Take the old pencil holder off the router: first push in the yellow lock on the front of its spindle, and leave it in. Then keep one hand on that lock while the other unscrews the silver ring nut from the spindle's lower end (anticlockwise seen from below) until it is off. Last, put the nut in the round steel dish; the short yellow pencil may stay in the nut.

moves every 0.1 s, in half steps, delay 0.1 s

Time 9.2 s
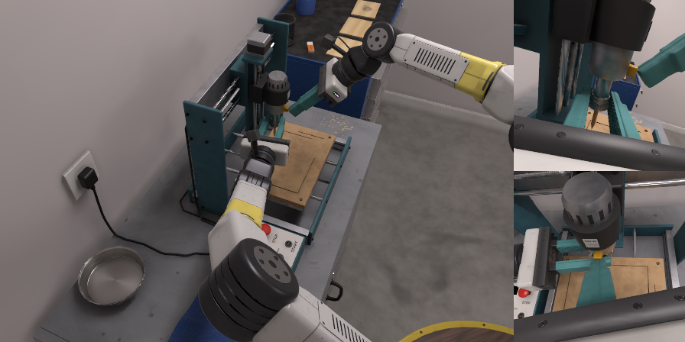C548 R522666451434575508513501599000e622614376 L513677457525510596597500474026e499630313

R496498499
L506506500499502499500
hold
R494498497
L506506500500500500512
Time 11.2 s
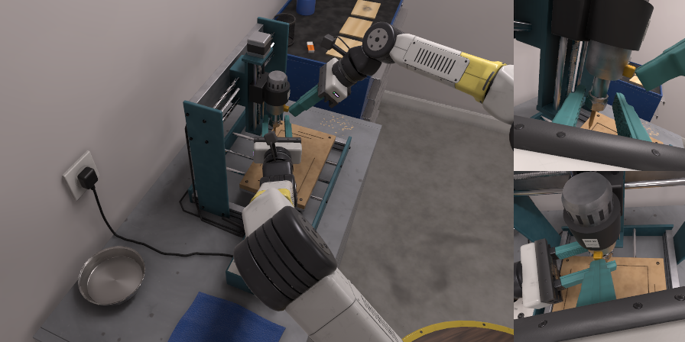C548 R522666451434575508513500599000e622614376 L513677457497510599600500503042e513617319

L494498497500460500500
L497498497500462500500
L496498496500462500500
L496498496500460500500
L497498497500460500500
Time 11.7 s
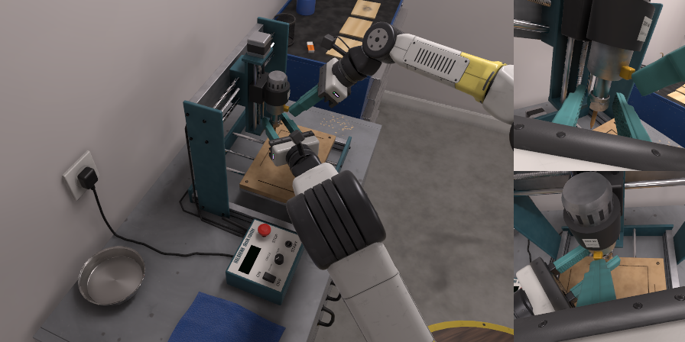C548 R522666451434575508513500599000e622614376 L511677457462510592593500538042e529610329

L497498497500462500500
L497498497501462499500
L498496496501462499500
L497498495500462500500e530532551
L497498495501462501500e527538551
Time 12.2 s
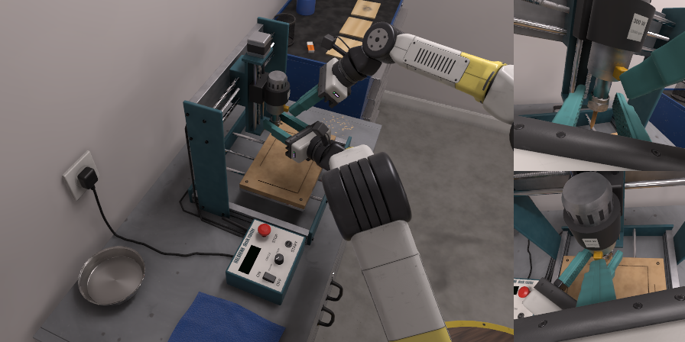C548 R522666451434575508513500599000e622614376 L510677456430510570571500571042e542615343

L497500495500462500500
L500498494500462500500
L498498493501462499500
L498498493501462499500
L498498493501462501500
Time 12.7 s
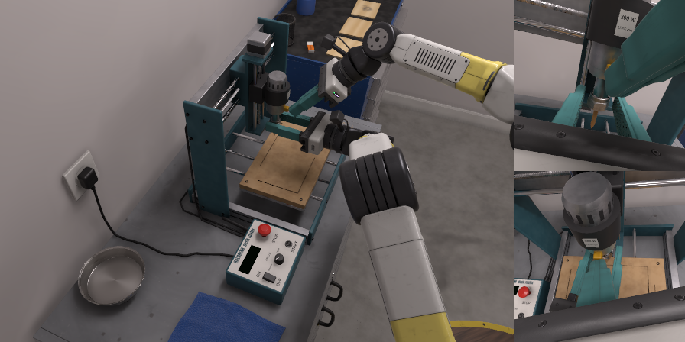C548 R522666451434575508513500599000e622614375 L510677455409511541541500591042e551625356

L500500494500462503500
L500498494500464500500
L500498494500464500472
L498498493501464501500
L498500493501466501500
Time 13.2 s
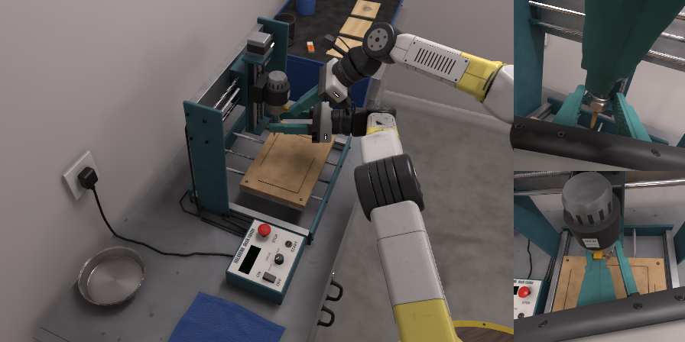C548 R522666451434575508513500599000e622614375 L510677455401511510510500600042e560640366

L500496492500478500500
L500496494500492500500
L498494496
L498494496500500503490
L498494496500500503490
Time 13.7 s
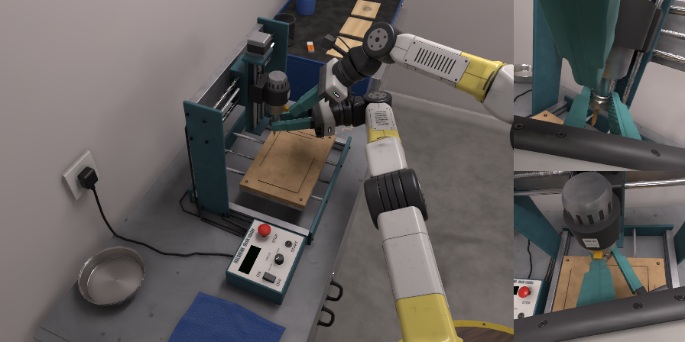C548 R522666451434575508513501599000e622614375 L510678454401511492492500600026e568655372

L498494496501500501490
L497494497501510501500
L497494500501522501500
L497494500501532501500
L497494500501536501500
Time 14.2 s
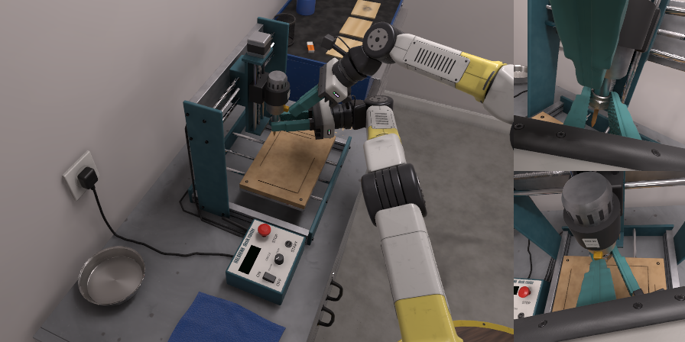C548 R522666451434575508513501599000e622614375 L510678454401511500500500600026e564647370

L497494500501536501500
L499494501501536501500
L499494501501536501500e460450458
L499494501500536500500
L499494501500536500500
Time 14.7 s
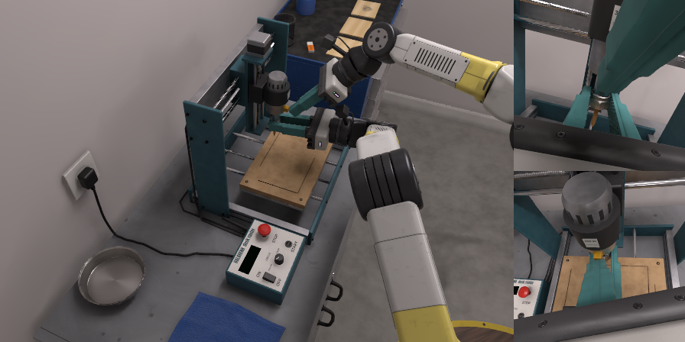C548 R522666451434575508513501599000e622614376 L510678455407510535535500594026e552627357

L500494503501536501500
L500494503501536499500
L500494503501536499500
L500494503501536501500
L502494504501536501500
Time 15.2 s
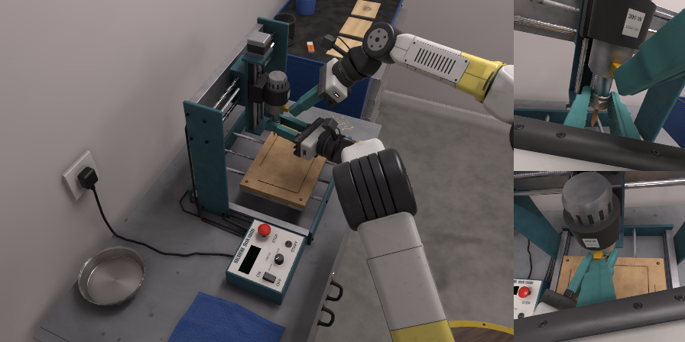C548 R522666451434575508513501599000e622614376 L510678456425511565566500576026e543615345

L502494504503536500500
L502494504501536501500
L503494503500536500500
L504494504501536499500e451502464
L504494504503536500500
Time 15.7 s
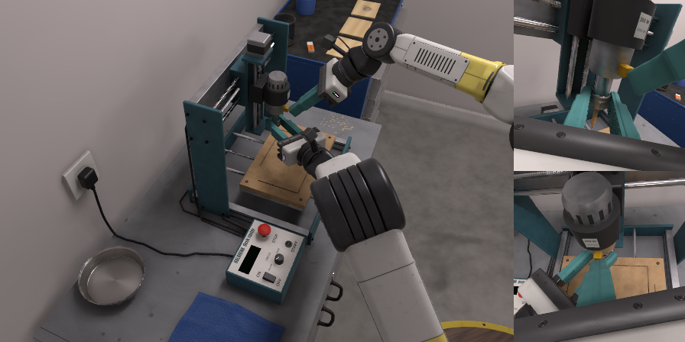C548 R522666451434575508513501599000e622614376 L511678457456511589590500545026e531610331

L504494504503536500500
L504494504501536499500
L506494503501536499500
L507494504503536500500
L507496504503536500500
